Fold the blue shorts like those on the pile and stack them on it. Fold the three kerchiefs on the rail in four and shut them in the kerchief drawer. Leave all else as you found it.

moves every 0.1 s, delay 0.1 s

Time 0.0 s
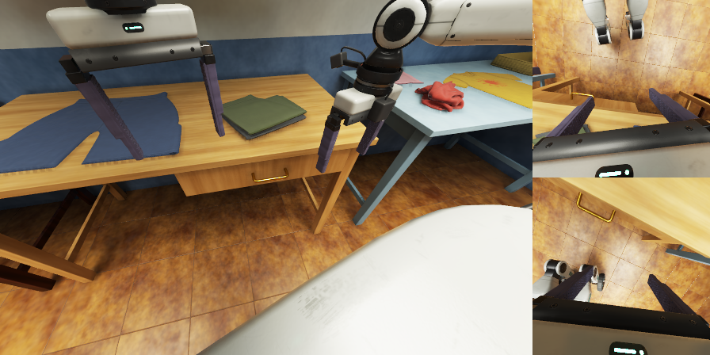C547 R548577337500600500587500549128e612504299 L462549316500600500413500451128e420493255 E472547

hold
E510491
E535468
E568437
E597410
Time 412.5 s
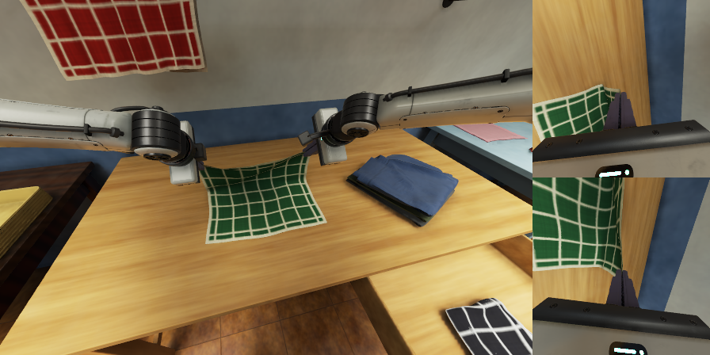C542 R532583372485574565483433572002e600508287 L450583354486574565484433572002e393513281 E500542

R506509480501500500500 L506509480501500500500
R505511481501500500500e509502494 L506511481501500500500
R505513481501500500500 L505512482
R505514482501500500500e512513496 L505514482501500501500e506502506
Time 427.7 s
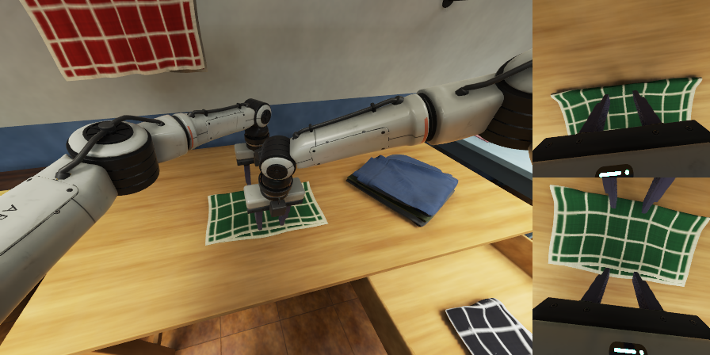C542 R502614325497599515597500523054e572516300 L493614362500600500597501523054e448537302 E500542

R499516500 L501517501
R500509500 L500509501500500500500
hold
hold
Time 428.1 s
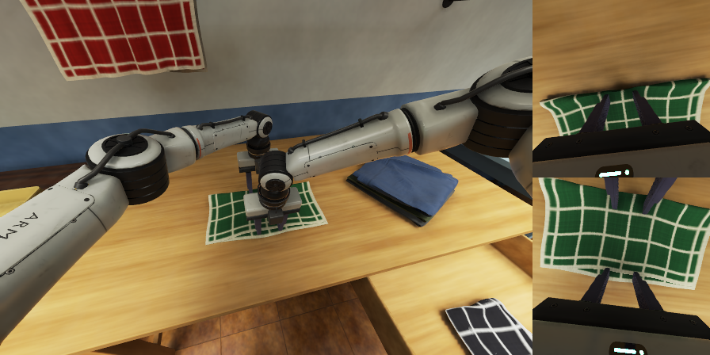C542 R502620325496599516598500522054e570519301 L493620362499600500598501522054e451542301 E500542

hold
hold
R500501500 L500501500
R500502500 L500502500
R500503501
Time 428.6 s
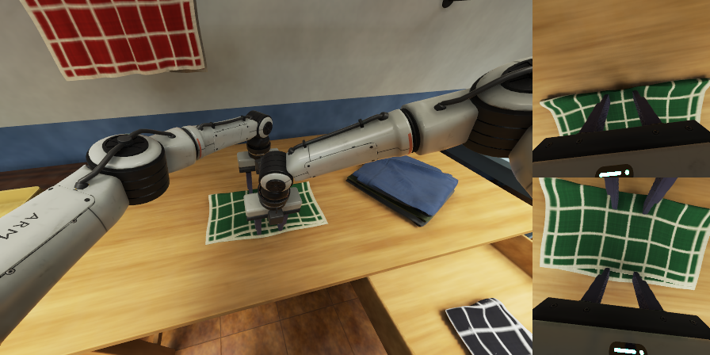C542 R502620325496599516598500522054e570519301 L493621362499600500598501522054e451542301 E500542

R500503501 L499502501
R500503500
R500503500500500500497 L500502500500500500497
L501502500
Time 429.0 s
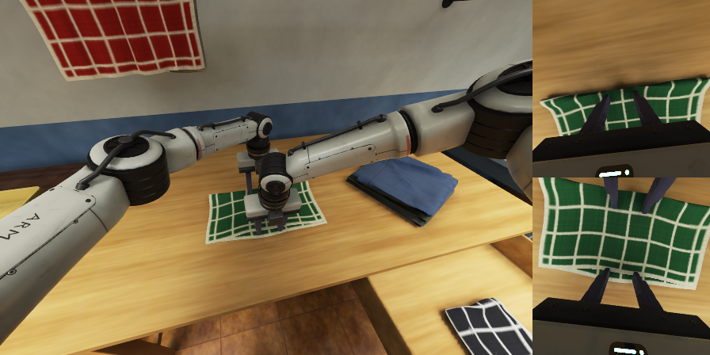C542 R502621325496599516598500522054e569520302 L493621362499600500598501522054e451542302 E500542

L500503500500500500497
R500503500499500500497
L500502500500500500497
L500503500
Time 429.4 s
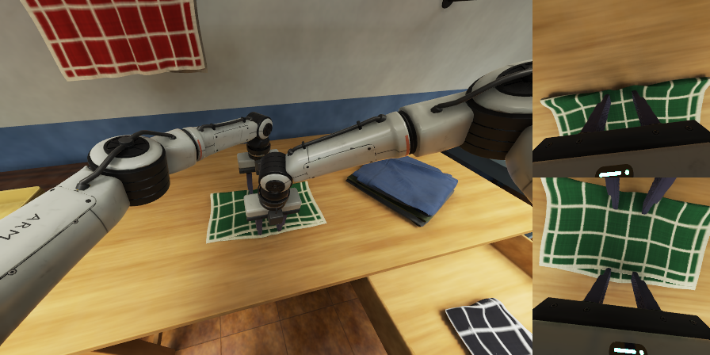C542 R502621326496599515598500522048e569520302 L493621363499600500598501522051e451542302 E500542

hold
hold
R500503500500500500497 L499503500499500500497
R500503500500500500496
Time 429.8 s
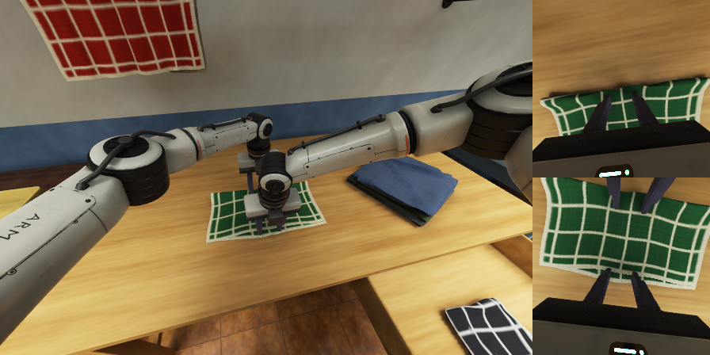C542 R502621326496599515598500522046e569520302 L493621363499600501598501522045e451542302 E500542

R500503500500500500497 L500503500500500500497
hold
R500504500500500500497 L500503500499500500497
hold
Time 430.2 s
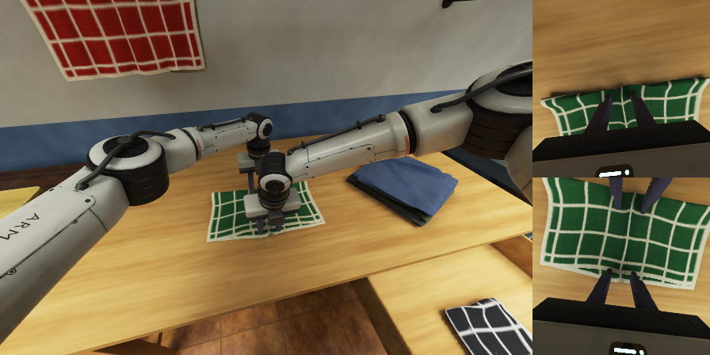C542 R501621326496599516598500522040e569520302 L493621363500600501598500522040e451542302 E500542

R500503500500500500496 L500503499500500500496
hold
R500503500500500500497 L499504500499500500497
hold
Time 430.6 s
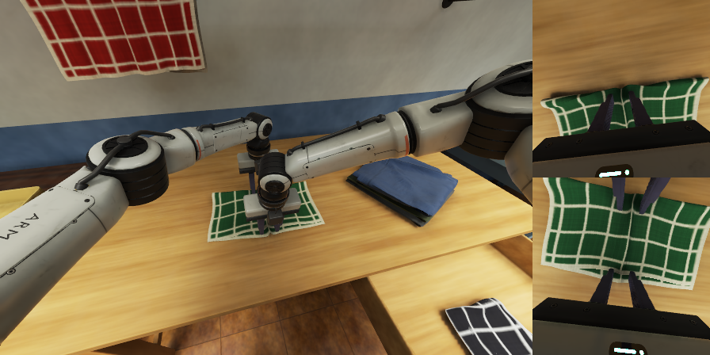C542 R501621326496599516598500522033e569520302 L493621363500600501598500522033e451542302 E500542

R501503500499500500497 L500504500500500501497
R501504500
R501504500500500500497 L499504500500500500497
hold
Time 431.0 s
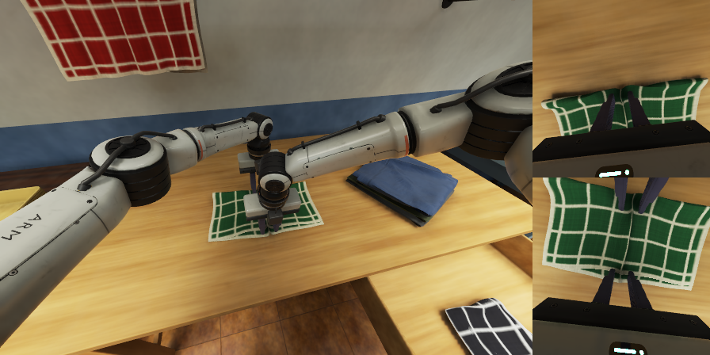C542 R501621326496599516598500522027e569520302 L494621363500600501598500522028e452542302 E500542

R500503500500500500497 L499504499499500500497
hold
R500503500499500500497 L499504500499500501496
hold
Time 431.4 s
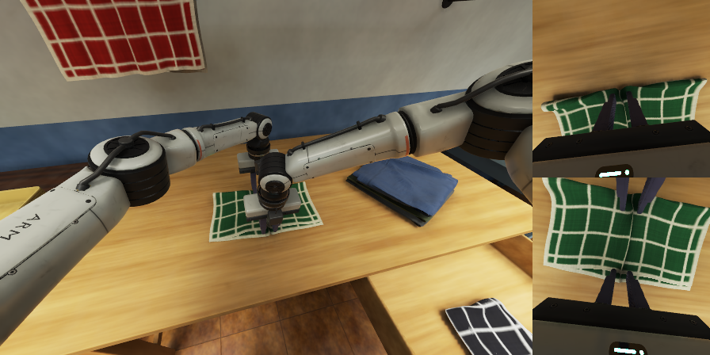C542 R501621326496599516597500522022e569520302 L493621363500600500598500522022e451542302 E500542

R500503500500500500497 L500504500500500500496
R500504500
R500504500500500500497
hold
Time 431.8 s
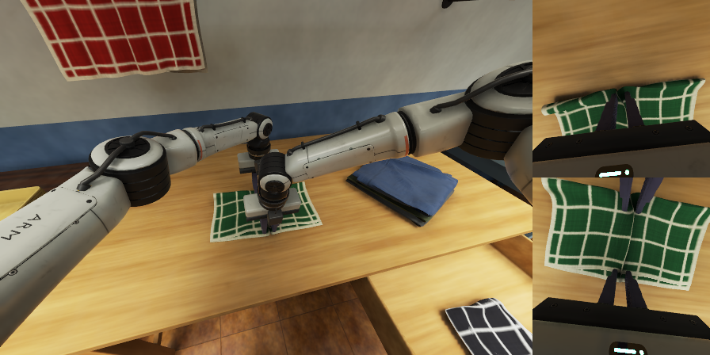C542 R501621326496599516597500522016e569520302 L494621363500600501598500521018e451543302 E500542

R500504499499500500497 L499504499499500501496
hold
R501503499500501500493 L499504500500500500493
R500504499500501500493 L499504500500500500493
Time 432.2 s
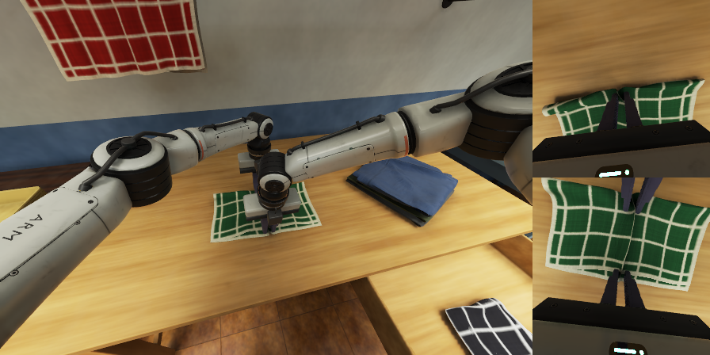C542 R501621326496599516598500522006e569520302 L494621363499600500598501521007e452543301 E500542

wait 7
R501503499
hold
R501504500
hold
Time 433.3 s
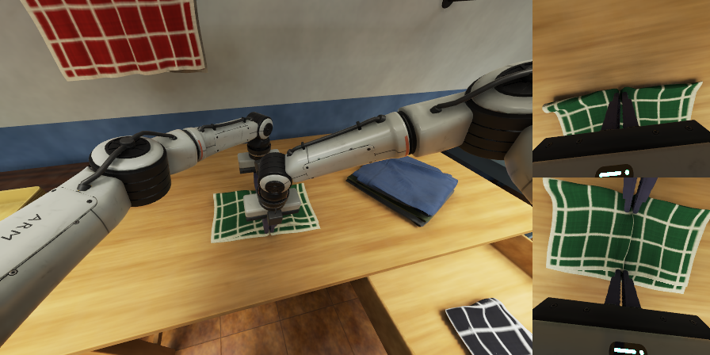C542 R501621326496599516598500522005e569520302 L494621363500600500598500521006e452542302 E500542

hold
hold
hold
L499505500
hold
L499504500
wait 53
R500502499 L500503500
R500501499 L500502500
hold
R501501499499500500495
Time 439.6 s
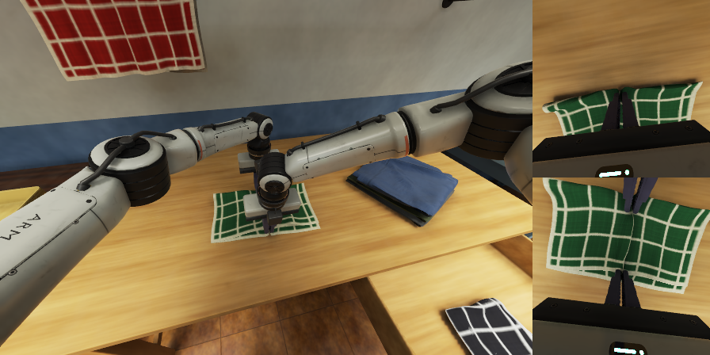C542 R501621325496599516598500521005e569520302 L494621362499600500598500521006e451542301 E500542

hold
R500501500
hold
hold
hold
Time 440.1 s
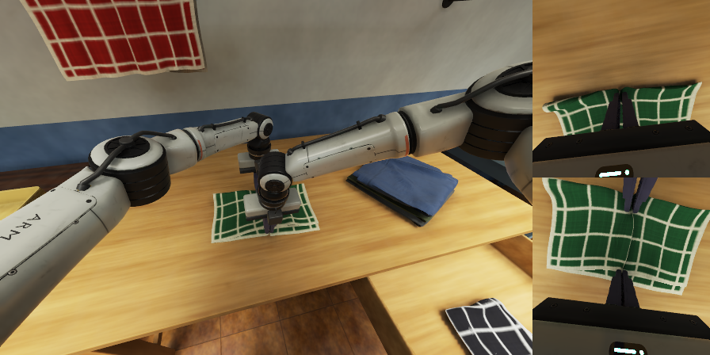C542 R501621325496599515598500521002e569520302 L494621362499600500598501521006e451542301 E500542

hold
hold
R500500500 L500500500
hold
L499499501
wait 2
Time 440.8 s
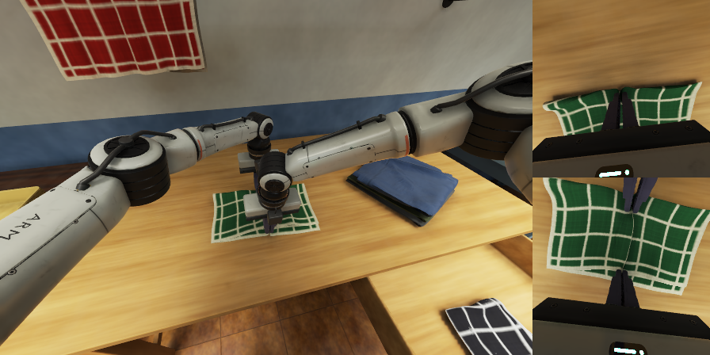C542 R501621325496599515598500522002e569520301 L494621362499600500598501521006e451542301 E500542

R500500500 L500500500500499500495
hold
L500500500500500500500
hold
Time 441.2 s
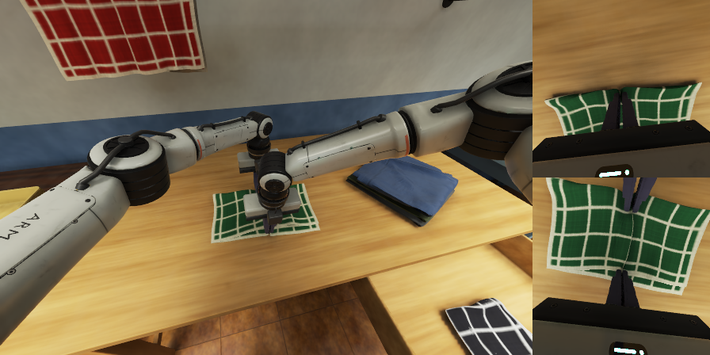C542 R501621325496599515598500522002e569520301 L493621362499600500598501522002e451542301 E500542

L500500501
hold
hold
hold
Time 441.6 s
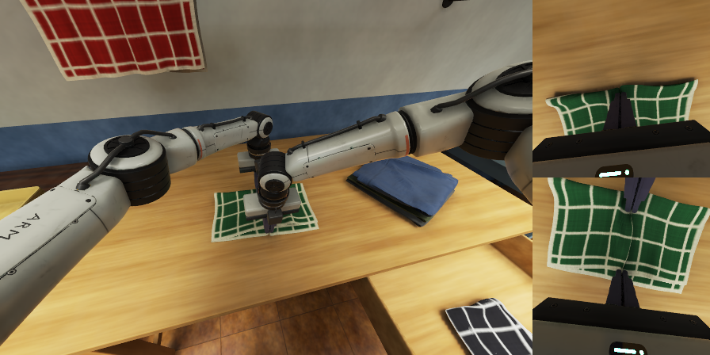C542 R501621325496599515598501522002e570520301 L493621362499600500598501522002e451542301 E500542

R500496499 L500497501
R500491499 L500492500
R501486500500500499500 L499486500
R500483500 L499483501
R500482500 L500482500
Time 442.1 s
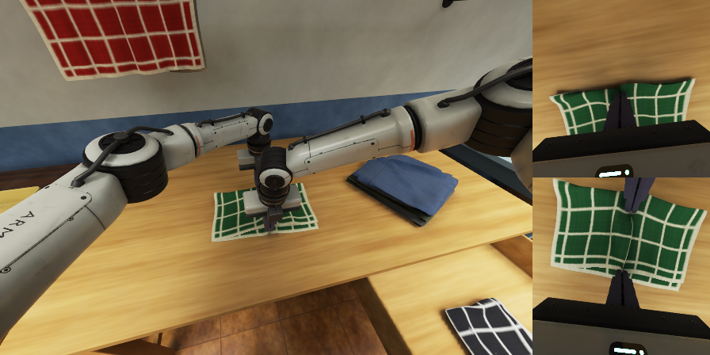C542 R501617325497599516598500521002e570518301 L493617362499600500598501522002e450540302 E500542

R500482500 L500482500
R500481500 L499482499
R500481500e502489496 L499482500
R501482500e502489496 L500482500
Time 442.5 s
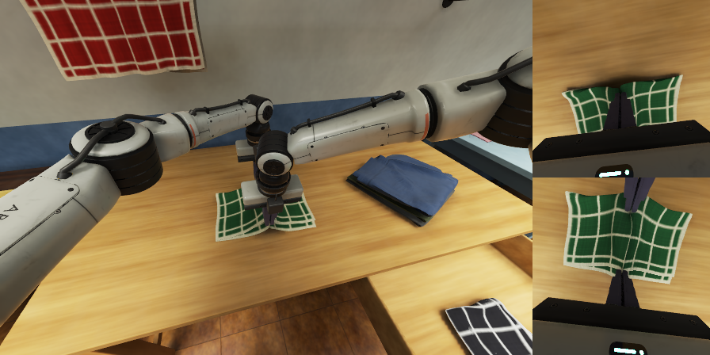C542 R501609325497599516598500522002e572514300 L493609362499600500598501522002e449536302 E500542

R500483500e503490496 L501482500
R500485500499499500500 L500485500
R500490500 L499490500500500499500
R500495500
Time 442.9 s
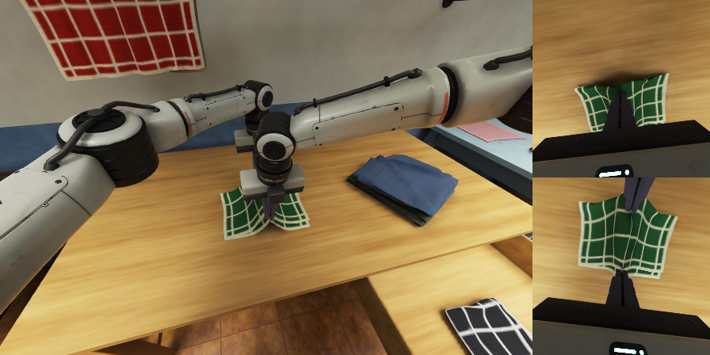C542 R501602325497599515598500522002e573510298 L493602362499600500598501522002e449532302 E500542

L500499500
hold
hold
hold
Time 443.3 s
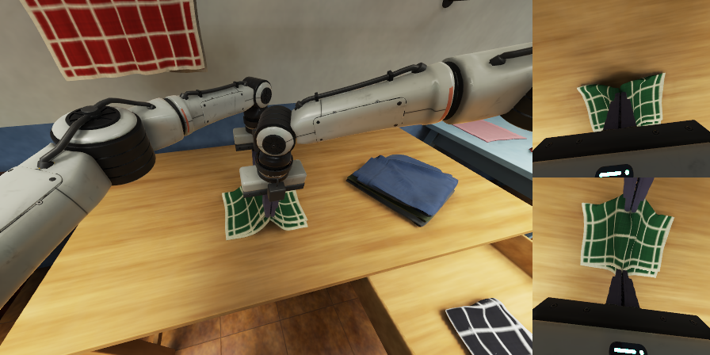C542 R501600325497599515597500522002e573510298 L493601362500600500598500522002e448532302 E500542

hold
R500494500 L500494500
R500487500 L500487500
R500480500 L500479500
R500476500 L501475499500500501500
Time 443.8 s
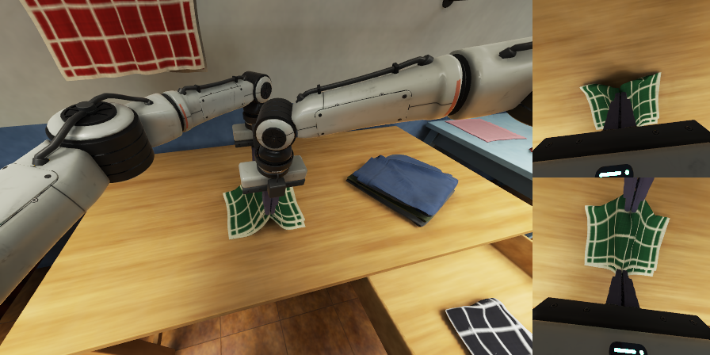C542 R501597325497599515597500522002e573509297 L493597362500600500598500522002e448531301 E500542

R500473500 L501472500
R501473500501500500500e503486493 L500472499e506484497
R501472500501497500500e503486492 L499472499500497499500e502483497
R502473499500493499500 L497473498501493499500
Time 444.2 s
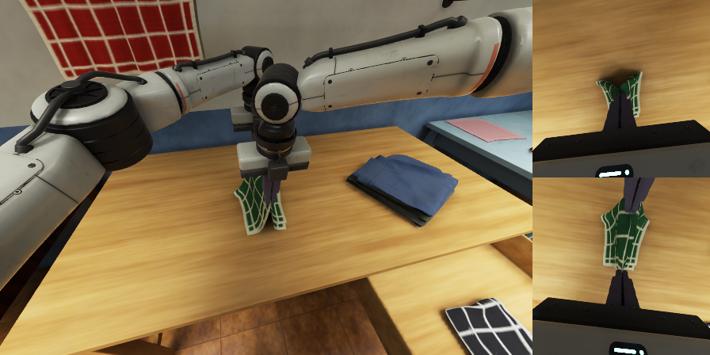C542 R502585325497599516597500523002e575504295 L493585362500600500597500522002e451525300 E500542

R505474499500491498500 L494474496500490499500
R507476500500489498500 L492476495500488498500
R508480500500487498500 L490481493501487498500
R508486500501487498500 L488486493501487498500
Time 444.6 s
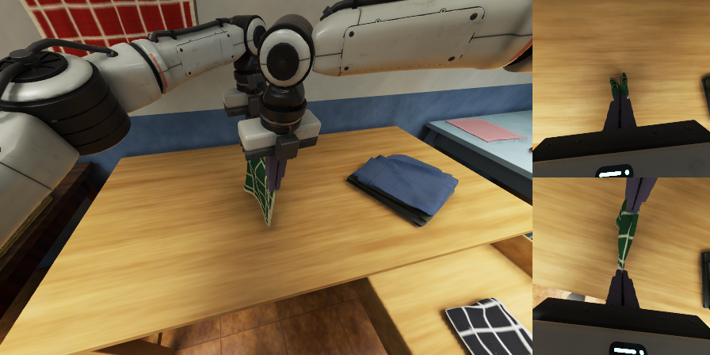C542 R504574325496599515593498537002e577500292 L491574360502600502593498538002e447518299 E500542

R507491501502487498500 L490490493501487498500
R506494502502487498500 L491494493501487498500
R506496503501487498500 L492496492501487498500
R506497503501487497500e505499498 L492496492501487498500e479492496
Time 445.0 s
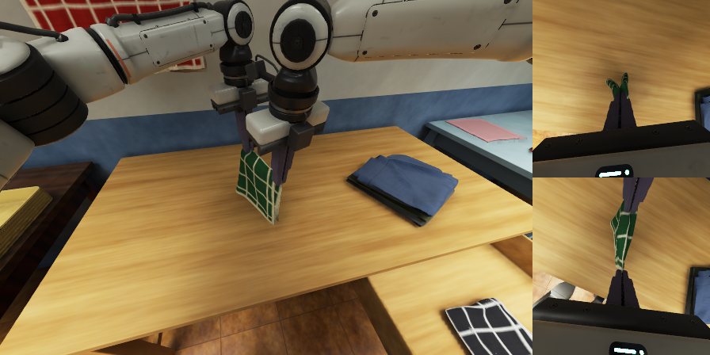C542 R507570326496598517583494555002e581500291 L486570357504600504583494555002e435515298 E500542

R505497502502487497500e505498497 L492497491501487498500
R505497502502487498500e506500498 L492498490501486498500
R505497503502487498500e507502499 L493498490502486498500
R505498503502487498500e506502499 L493498491502487498500
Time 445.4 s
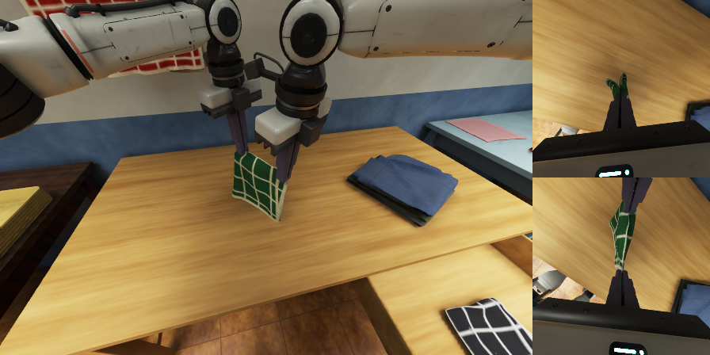C542 R509568327495598519570490570002e583500290 L483568353506599508570490571002e426512296 E500542

R505500502502487498500e506502499 L493499491501487498500
R504500502501487498500 L493499491501487498500
R504500503501486498500 L493500491502487498500
R503500504502486499500 L493500491502487499500
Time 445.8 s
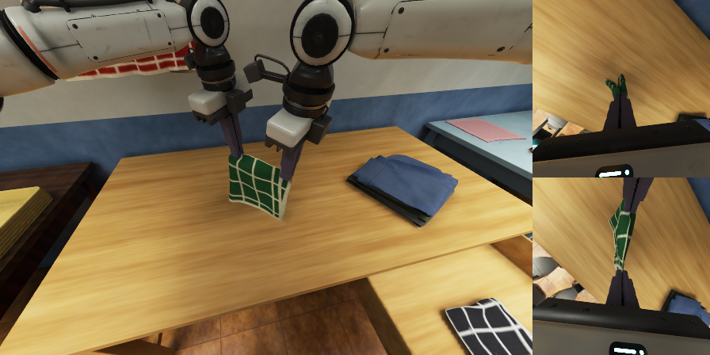C542 R511568328494598520554486583002e586501290 L480568349507599512554486583002e418511294 E500542

R502500504502487499500 L494500490501487499500
R502499505502487499500 L494500490501487500500
R501499506502487499500 L494500491502487500500
R500500507502487499500 L494500490502487499500
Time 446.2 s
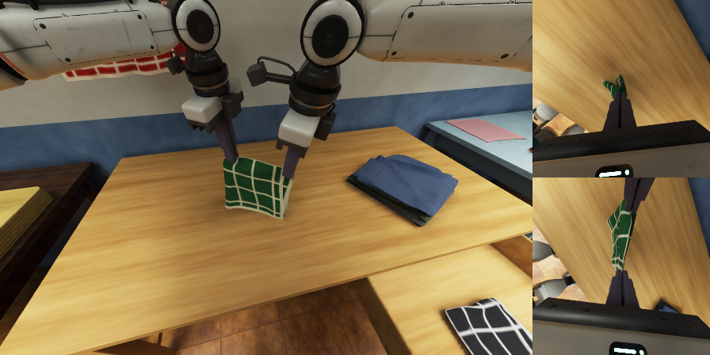C542 R512568330491597522536483592002e589504290 L477568344505599516536483592002e413509291 E500542

R499500508502487499500 L494500490501486499500e492493493
R499500508502487499500 L495499490501487499500
R500500506502490500500 L496500492501490500500
R499500504502493500500 L497500494501493500500
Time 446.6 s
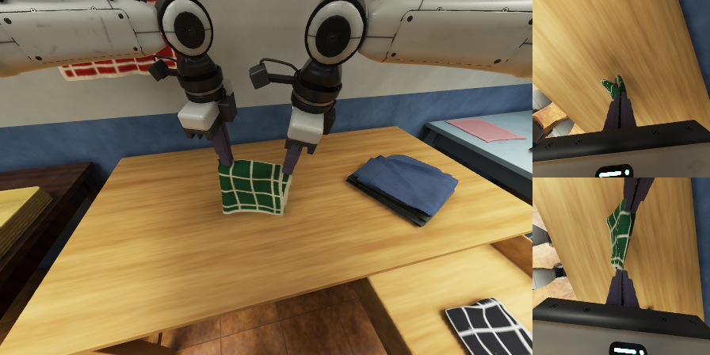C542 R512568333488597522517480596002e590506291 L475568340503598520518480596002e409507288 E500542

Re500498499 L499500497500496500500
R500500501
R500500500500499500500
hold
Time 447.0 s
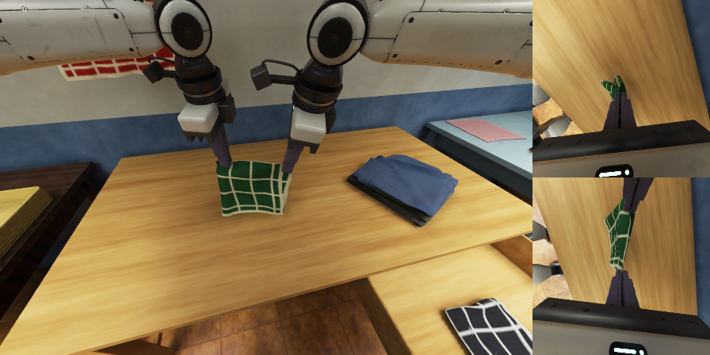C542 R512568334487596523513478597002e590506291 L474568339502598520513479597002e408506287 E500542

R500500500
hold
hold
hold
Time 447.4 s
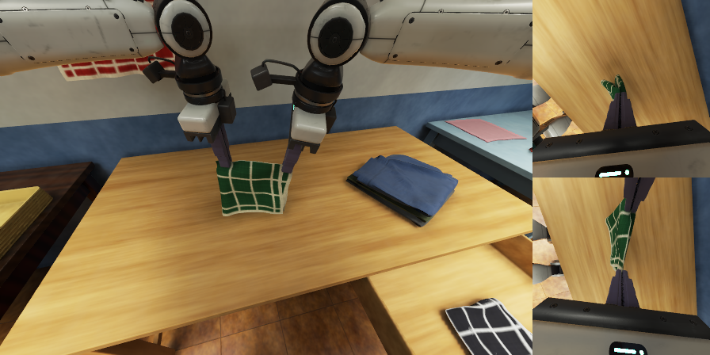C542 R512568334487596523512479597002e590506291 L474568339502598520513480597002e408506287 E500542

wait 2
B500500498
B500500492
B500500484
B500500475
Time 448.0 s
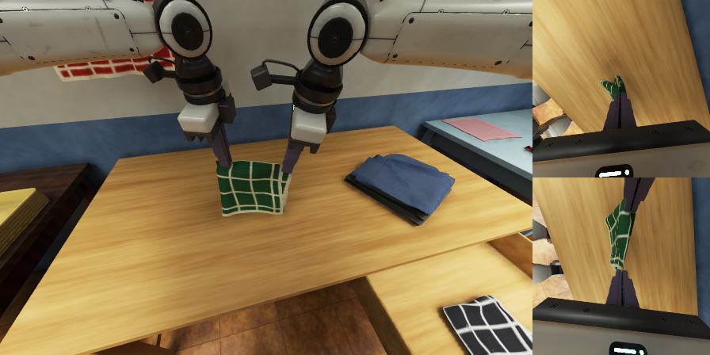C542 R512568334487596523512479597002e590506292 L475568339502598520513480597002e408506287 E500542

R501500500 B500500467
L501500500 B500500460
R501500500 B500500452
L501500500501500500500 B500500445
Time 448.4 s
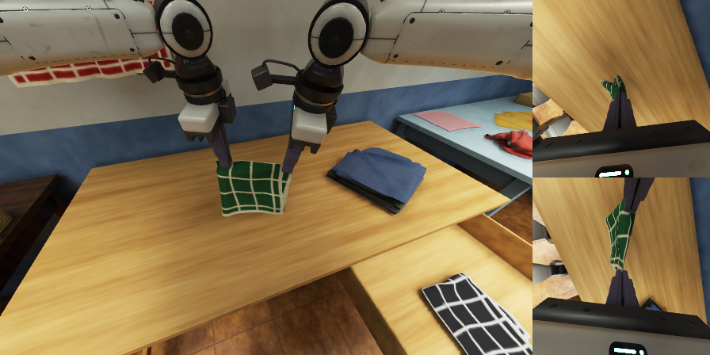C542 R512568334487596523512479597002e589506292 L475568339502598520513480597002e407506286 E500542

B500500439
R501500499500501500500 B500500434
B500500430
B500500426
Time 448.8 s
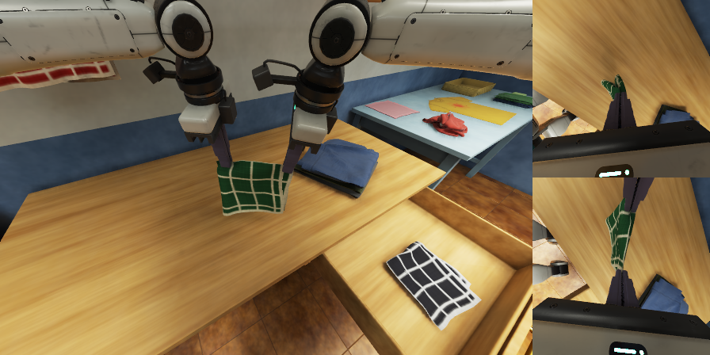C542 R512568334487596523513479597002e589506293 L475568339502598521513479597002e406506285 E500542

B500500422
B500500420
B500500419
B500500418
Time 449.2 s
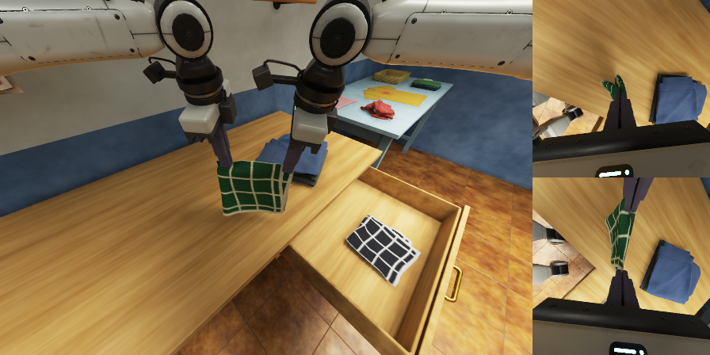C542 R512568334487596523513479597002e588506293 L475568339502598521513479597002e406506285 E500542

B500500419
B500500421
B500500423
B500500426
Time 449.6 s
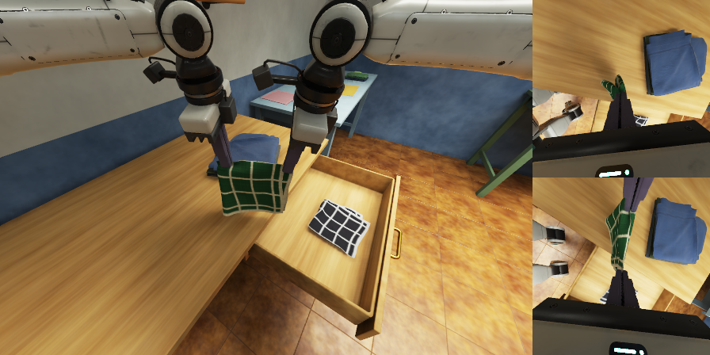C542 R512568334487596523513479597002e588506293 L475568339502598521513479597002e406506285 E500542

B500500430
B500500434
B500500440
B500500447
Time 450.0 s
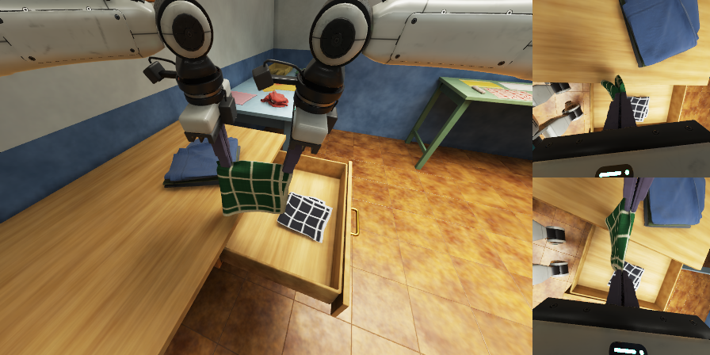C542 R512568334487596523513479597002e589506293 L475568339502598521513479597002e407506285 E500542

B500500453
R499500500 B500500460
B500500468
L499500500 B500500477
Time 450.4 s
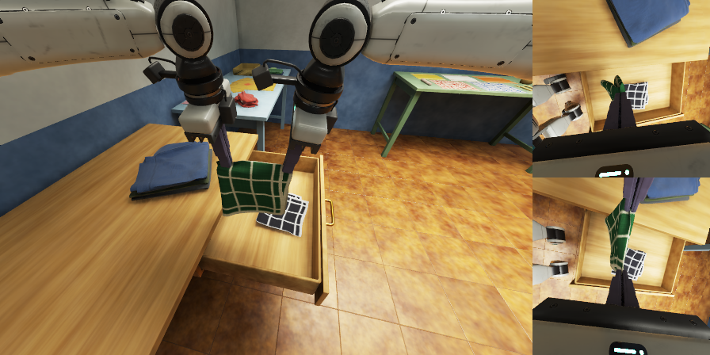C542 R512568334487596523513479597002e590506292 L475568339502598521513479597002e407506286 E500542

B500500485
R499500500 L498500500 B500500493
hold
hold
